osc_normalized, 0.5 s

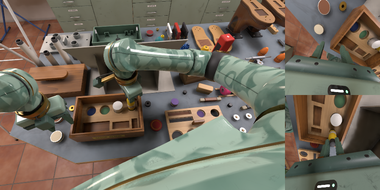R 377 -92 116, 0 0 -100, 99 12 0, 18. L 373 158 122, -2 1 -100, 2 -100 -1, 51. Base. Head -25 60. Camera 123 -28 570, 46 -21 -86, -42 -91 0

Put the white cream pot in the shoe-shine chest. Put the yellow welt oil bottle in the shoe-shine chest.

[-0.001, 0.000, -0.067, 0.018, 0.008, -0.014, 0.78, 0.000, 0.000, 0.000, 0.000, 0.000, 0.000, 0.08, 0.000, 0.000, 0.000, 0.000, 0.000]
